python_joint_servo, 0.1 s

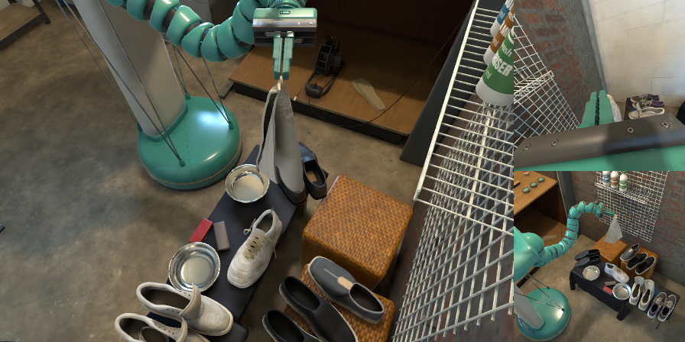R joints -23 19 15 23 -55 -33 -148, 734 -372 723, 37 -91 -20, -93 -38 1, 3. Torso joints 512. Camera 934 -781 1094, -31 47 -83, 88 47 -7
arm.servo_j([-0.395, 0.339, 0.259, 0.393, -0.952, -0.582, -2.589])
arm.gripper.move(0.003)
torso.move(0.512)

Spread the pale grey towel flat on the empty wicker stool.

arm.servo_j([-0.422, 0.376, 0.263, 0.359, -0.969, -0.565, -2.576])
arm.gripper.move(0.004)
